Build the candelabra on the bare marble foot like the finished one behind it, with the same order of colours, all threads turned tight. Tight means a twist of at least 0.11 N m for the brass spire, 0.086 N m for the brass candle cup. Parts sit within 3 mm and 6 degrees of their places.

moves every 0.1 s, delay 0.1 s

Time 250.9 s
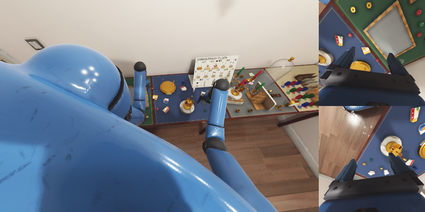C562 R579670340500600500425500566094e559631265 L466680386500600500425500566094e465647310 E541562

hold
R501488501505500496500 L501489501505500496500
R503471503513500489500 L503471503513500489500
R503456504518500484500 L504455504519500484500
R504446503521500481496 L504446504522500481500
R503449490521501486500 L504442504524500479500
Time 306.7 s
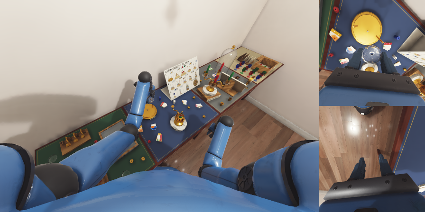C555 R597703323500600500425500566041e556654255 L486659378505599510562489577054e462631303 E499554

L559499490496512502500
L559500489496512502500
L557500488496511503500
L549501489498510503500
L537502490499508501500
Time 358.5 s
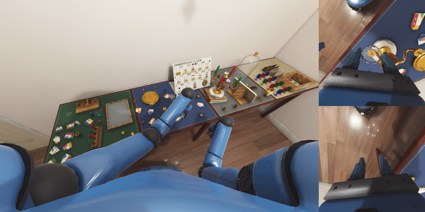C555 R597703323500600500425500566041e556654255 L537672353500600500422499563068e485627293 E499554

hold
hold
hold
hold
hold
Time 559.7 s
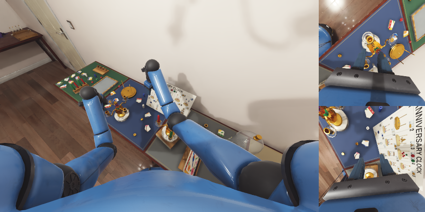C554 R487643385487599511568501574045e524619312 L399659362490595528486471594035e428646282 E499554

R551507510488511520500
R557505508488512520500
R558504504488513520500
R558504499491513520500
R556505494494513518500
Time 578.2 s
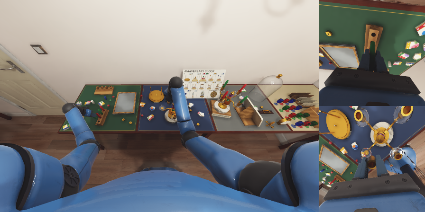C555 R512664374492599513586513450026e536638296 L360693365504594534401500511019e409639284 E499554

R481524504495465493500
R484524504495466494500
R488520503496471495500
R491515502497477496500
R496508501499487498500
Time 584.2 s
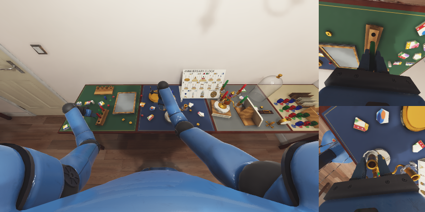C555 R503684379500600499504501600035e529630304 L360693365504594534401500511019e409639284 E499554

R500500499500446500500
R500499499500447500500
R500500500500447500500
R500500500500446501500
R500499500500446501500
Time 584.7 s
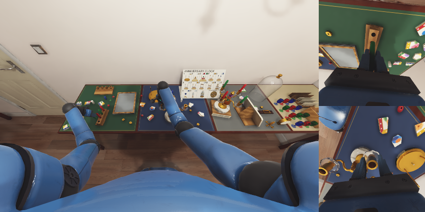C555 R503684379500600500416500554035e529630304 L360693365504594534401500511019e409639284 E499554

R500499500500447500500
R500499500500446500500
R500500499500446500500
R501500499500447500500
R500500500500447500500
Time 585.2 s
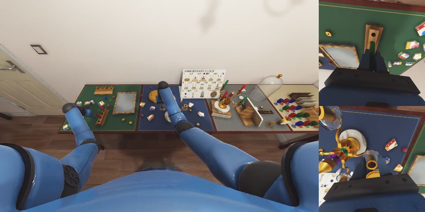C555 R503684379500600500410500456035e529630304 L360693365504594534401500511019e409639284 E499554

R500499500500447500500
R500499500500446500500
R500500499500446500500
R500500500500446500500
R500500500500447500500
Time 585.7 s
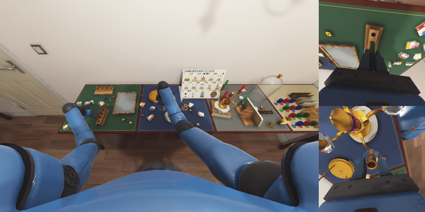C555 R503684379500600499493499400035e529630304 L360693365504594534401500511019e409639284 E499554

R500499500500447500500
R500499499500446500500
R500500499500446501500
R501500499500447501500
R501499500500450500500
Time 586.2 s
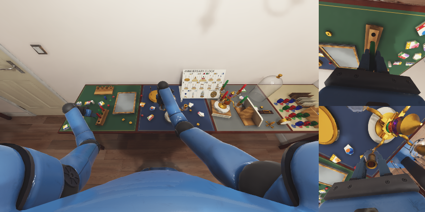C555 R503684379500600499582500442035e529630304 L360693365504594534401500511019e409639284 E499554

R500499500500469500500
hold
R500500500
R500500500501500500487
hold
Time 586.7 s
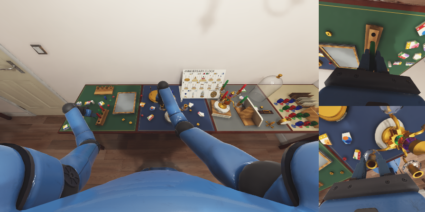C555 R503684379500600500594500467035e529630303 L360693365504594534401500511019e409639284 E499554

hold
hold
hold
hold
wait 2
R500500500500523501500
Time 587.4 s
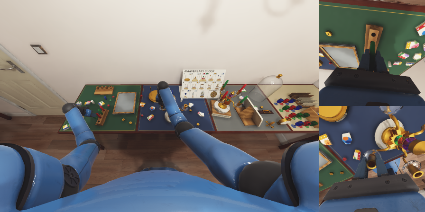C555 R503684379500600500594500467026e529630303 L360693365504594534401500511019e409639284 E499554

R500500500500546501500
R500500500500553500500
R500500500500554500500
R500500499500554501500
R500500499500554501500
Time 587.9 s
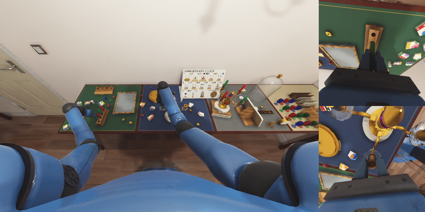C555 R503684379500600500526500403026e529630303 L360693365504594534401500511019e409639284 E499554

R500500499499554500500
R500500500499554500500
R500500500500554500500
R500500499500554500500
R500500499500554501500
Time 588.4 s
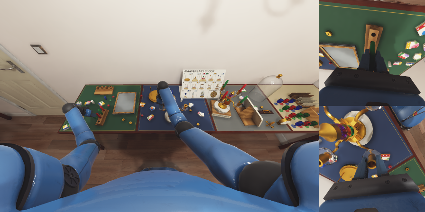C555 R503684379501600500430501429026e529630303 L360693365504594534401500511019e409639284 E499554

R500500499500553501500
R500500499500553501500
R500500499499554501500
R499500499499554501500
R499500500500554501500
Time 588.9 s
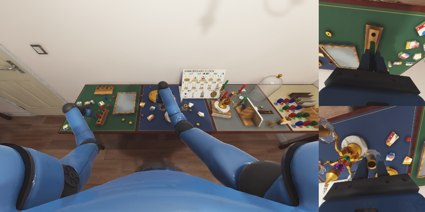C555 R503684379501600500403501524026e529630304 L360693365504594534401500511019e409639284 E499554

R499500500500553501500
R499500500500553501500
R499499500500554501500
R499499499500554501500
R499499499500554500500
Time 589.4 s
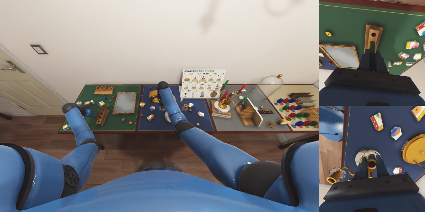C555 R503684379500600500471500596026e529630303 L360693365504594534401500511019e409639284 E499554

R499499500500554500500
R499499500500554500500
R499499500500554500500
R499499499500554500500
R499499499500550500500
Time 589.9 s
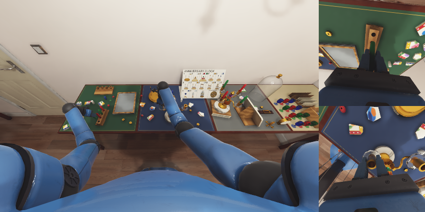C555 R503684379500600500568500573026e529630303 L360693365504594534401500511019e409639284 E499554

R499499499500530501500
R499499500499510501500
hold
hold
R499499499500500501510
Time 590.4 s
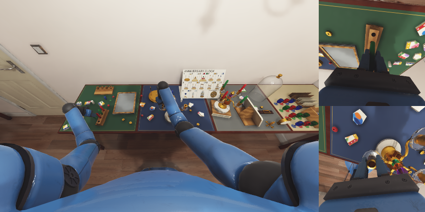C555 R503684379500600500585500552026e529630304 L360693365504594534401500511019e409639284 E499554

R499499499500500501509
hold
hold
R500500500500496500500
R501500500500477500500
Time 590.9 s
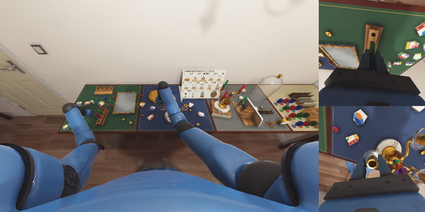C555 R503684379500600500584500554036e529630304 L360693365504594534401500511019e409639284 E499554

R501500500500456500500
R501500500500448500500
R500499499500447500500
R500499499500446500500
R500500500500446500500
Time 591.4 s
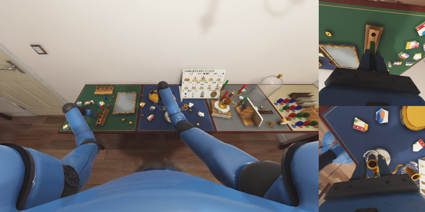C555 R503684379500600500505500600035e529630303 L360693365504594534401500511019e409639284 E499554

R500500500500446500500
R500499500500446500500
R500500500500446500500
R500500500500446500500
R500499499500447500500
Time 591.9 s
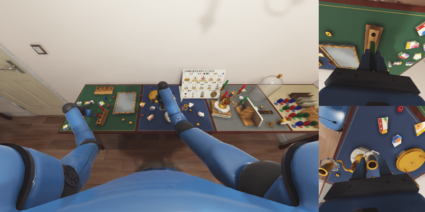C555 R503684379500600500417500555035e529630303 L360693365504594534401500511019e409639284 E499554

R500499499500446500500
R500500500499446500500
R500500500499447500500
R501499500500446500500
R501500500500446500500
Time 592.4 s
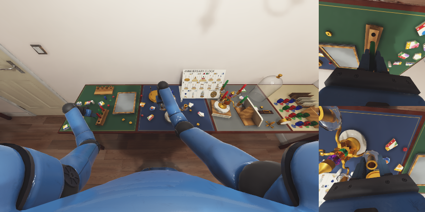C555 R503684379500600500410500456035e529630303 L360693365504594534401500511019e409639284 E499554

R500500500500446500500
R500499500500446500500
R500500499500446500500
R500500499500447500500
R500500500500447500500
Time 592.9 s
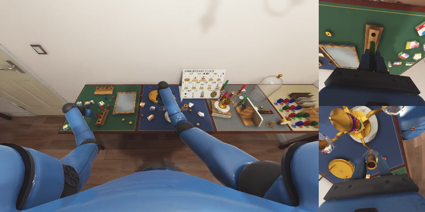C555 R503684379500600500492500400035e529630303 L360693365504594534401500511019e409639284 E499554

R500499500500446500500
R500499500500446500500
R500500499500446500500
R500500500500447501500
R500500500500450501500
